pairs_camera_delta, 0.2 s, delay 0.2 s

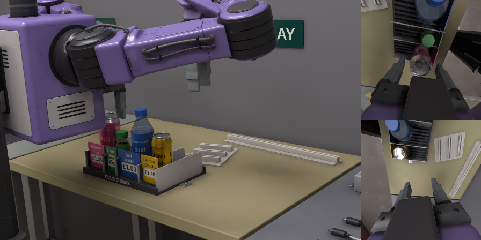R 46 -88 1316, 5 97 25, 42 -25 87, 54. L -191 -6 1447, 6 96 26, -68 23 -70, 81. Base. Camera 494, -6 -97 -25

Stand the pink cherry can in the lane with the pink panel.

R: position x=+0 y=+0 z=+0 | L: position x=-6 y=-82 z=-1 rotation rx=+0.0 ry=+0.0 rz=+0.1 | base forward=+0 left=+0 turn_left=+0.0
